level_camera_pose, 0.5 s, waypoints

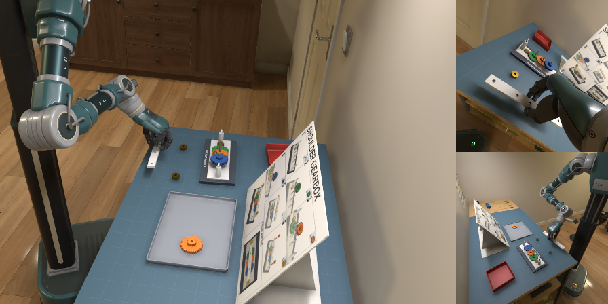R -177 746 1104, 0 100 1, 100 0 -3, 17, tips 15 31 124, 24 62 126, 6 62 125, -10 43 56, -22 42 51. Base. Camera 801, 4 57 82, 100 -7 0
R456686526500600501600500497017t500500500i500500500m500500500r500500500l500500500 B500500500

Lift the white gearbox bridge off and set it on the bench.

R456697526500600501600500497002t502523492i498488496m499490496
